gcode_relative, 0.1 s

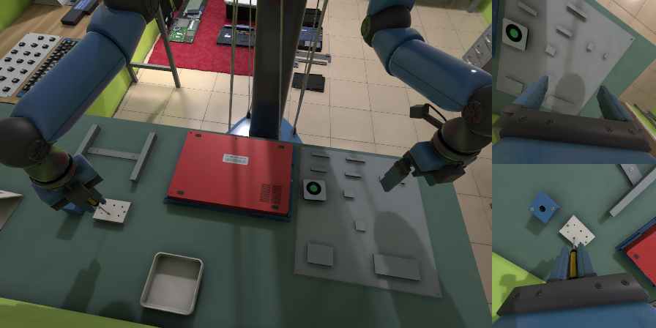R 625 -341 93, 0 0 -100, -81 59 0, 18. L 480 339 135, 0 0 -100, -30 95 0, 94. Base. Camera 794 19 633, -51 -7 -86, -16 99 2

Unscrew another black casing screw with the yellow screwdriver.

T1 G91 G1 X0.0 Y0.0 Z0.0 A0.0 B0.0 C0.0 S0.0
